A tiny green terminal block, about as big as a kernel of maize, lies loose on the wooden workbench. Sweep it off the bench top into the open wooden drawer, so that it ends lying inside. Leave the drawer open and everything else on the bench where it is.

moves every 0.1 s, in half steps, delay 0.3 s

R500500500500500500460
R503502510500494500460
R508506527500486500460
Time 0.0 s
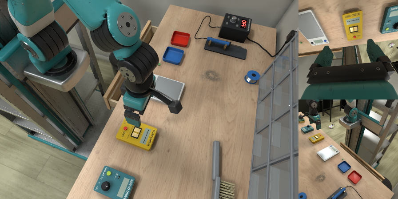C559 R495623318500600500465500406094e447519349

R516510551500476500460
R523516573500464500460
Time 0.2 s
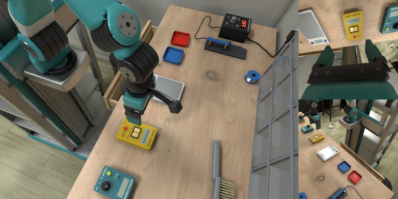C559 R495623319500600500465500406075e447519349

R526520591500456500475
R529524598500454500500
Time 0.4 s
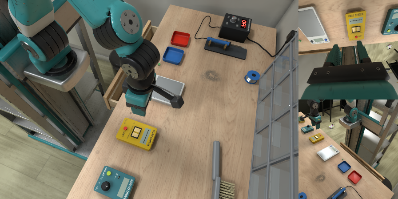C559 R496624322500600500472500404035e448519350

R529524598500454500500
R529526601500454500500
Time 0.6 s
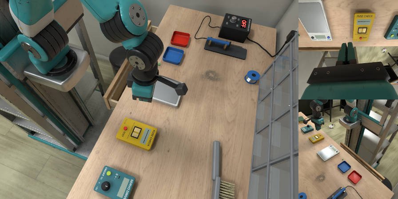C559 R499626331500600500486500401000e449519352

R529528598502456499500
R529532598502454499500
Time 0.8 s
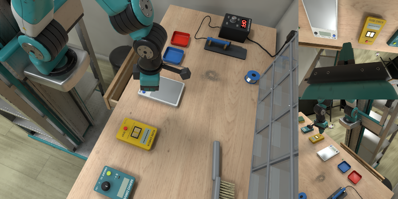C559 R502629341500600500503500400000e452519356

R530532595500456500500
R530534595500456500500
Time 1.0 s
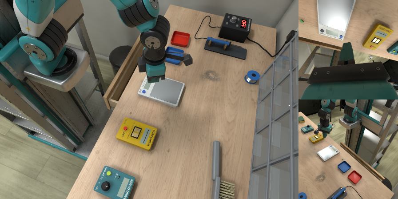C559 R505631352500600499520499402000e455520360

R528540594502456499500
R526546593502454499500
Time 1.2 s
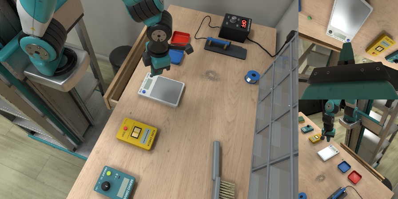C559 R508635363500600499537500407000e460522364

R524550585502456499500
R522552571500460500500
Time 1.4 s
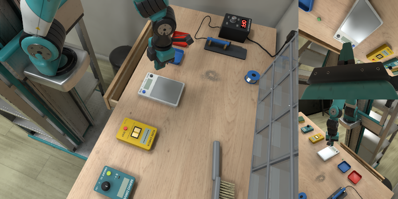C559 R511639373500600499551499414000e464525369

R518548554500468500500
R512542536500478500500
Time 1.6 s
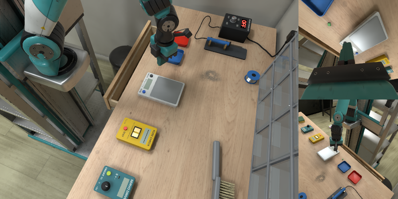C559 R514644383500600500565500424000e469528374

R506530518502488499500
R503522510502494499500
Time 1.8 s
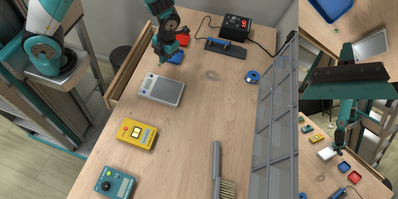C559 R516650390500600499575500434000e474533379

R501510504
R501504502
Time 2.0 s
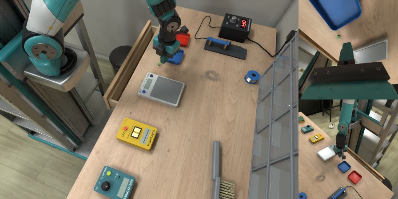C559 R517654393500600499580500439000e478536382

hold
hold
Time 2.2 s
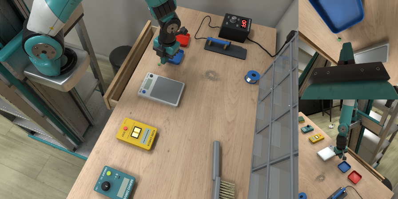C559 R517656394500600500581500441000e479538383

R500502500
R498514501500502500500
R495528504
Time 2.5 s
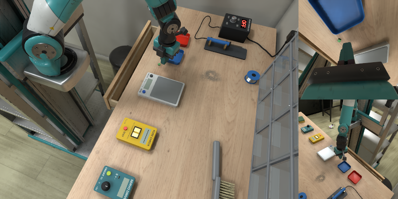C559 R518656394500600500581500441000e480538383

R497538502500502500500
R498540501
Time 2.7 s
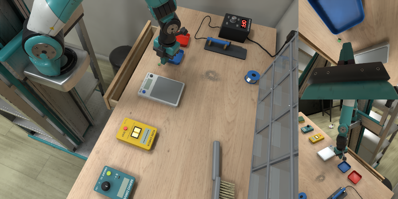C559 R518656394500600500580500440000e480538383

R498534501500502500500
R495524504
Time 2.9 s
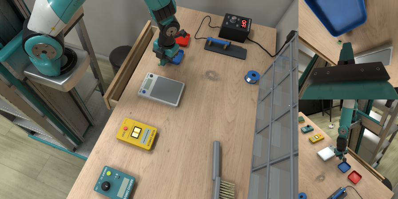C559 R517660395500600500580500440000e481540384

R489514508
R481506514
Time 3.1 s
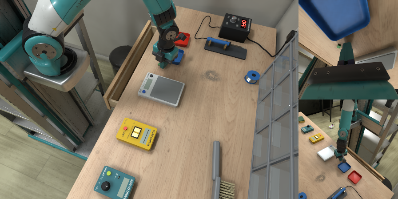C559 R517664395500600500580500439000e484543385

R473502521
R468500527
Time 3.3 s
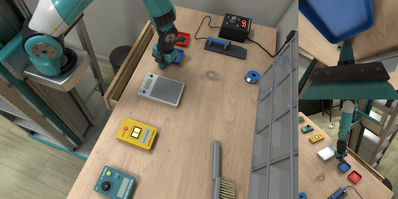C559 R516667395500600500579500439000e485545386

R455498534
R451498537
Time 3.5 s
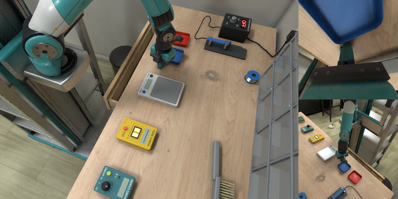C559 R514667397500600500579500439000e485545387

R446500541
R447500540
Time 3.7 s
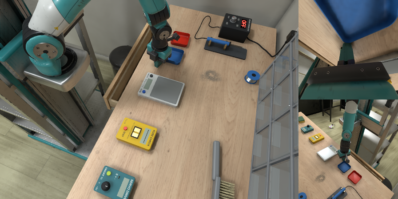C559 R510667400500600500579500439000e484545389

R451500537
R459500531
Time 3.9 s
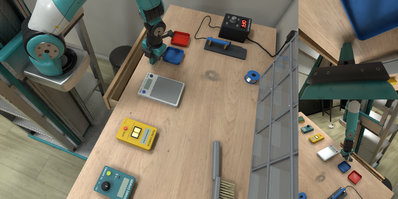C559 R504667404500600500579500439000e481543393

R467500525
R474500519
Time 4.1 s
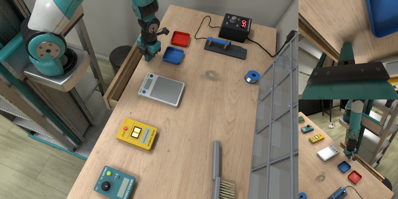C559 R499667409501600500579499439000e479543397

R486500511
hold
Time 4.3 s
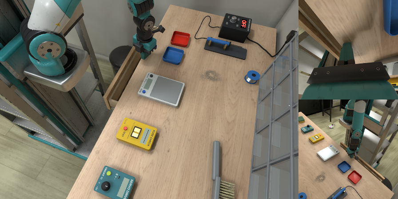C559 R495667412500600500579499439000e476542400

hold
hold
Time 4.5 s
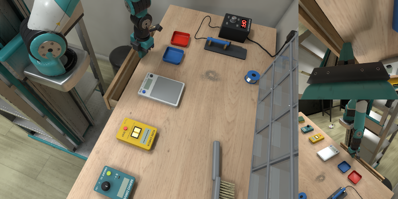C559 R492667414500600500579500439000e475542402

hold
hold
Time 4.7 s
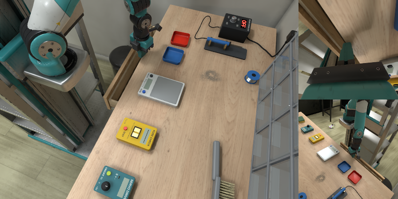C559 R492667414500600500579500439000e474542402

hold
hold
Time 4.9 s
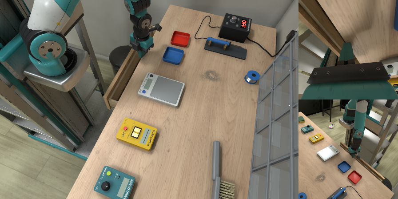C559 R492667414500600500579500439000e474542402

hold
R494484502500500500540
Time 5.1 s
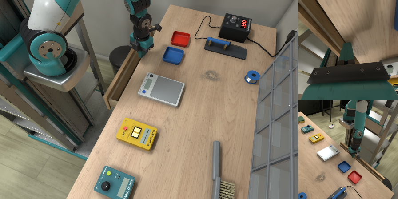C559 R492667414500600500579500439000e474542402

R486466505500500500540
R474444509500500500540
R464428512500500500540
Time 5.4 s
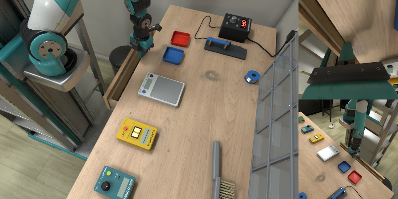C559 R492667414500600500579500439000e474542402

R455424517500500500540
R452430519500500500531
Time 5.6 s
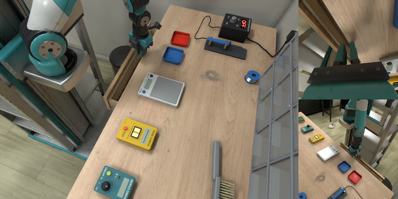C559 R491664414500600500579500439023e472539401

R459450516
R473470511
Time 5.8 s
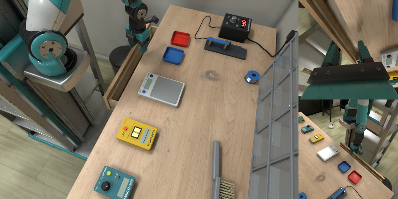C559 R487656415500600500579500439063e465533399

R485486506
hold
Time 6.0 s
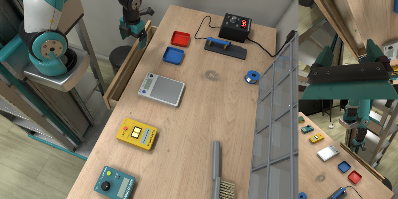C559 R482648418501600500579499439094e457527397

R500500500
hold
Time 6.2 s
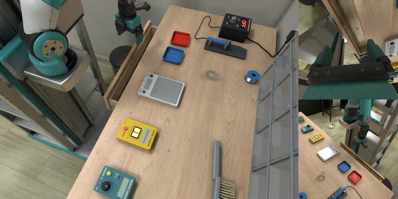C559 R479645419501600500579499439094e453524396

hold
hold
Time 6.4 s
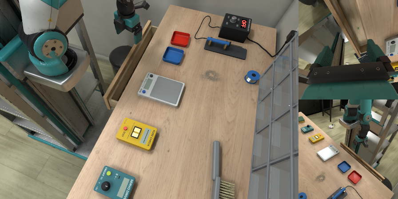C559 R478644419501600500579499439094e452524396

hold
hold
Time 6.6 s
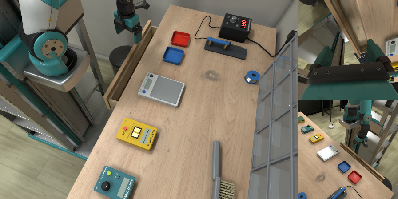C559 R478644419500600500579500439094e452524395

hold
hold
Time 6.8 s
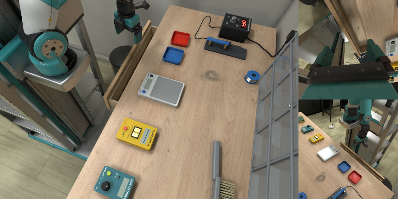C559 R478644419500600500579500439094e452524395

hold
hold
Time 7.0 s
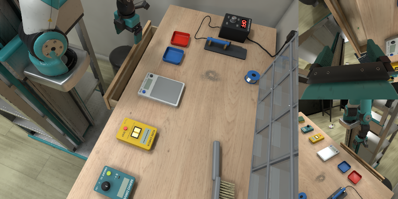C559 R478644419500600500579500439094e452524395

done
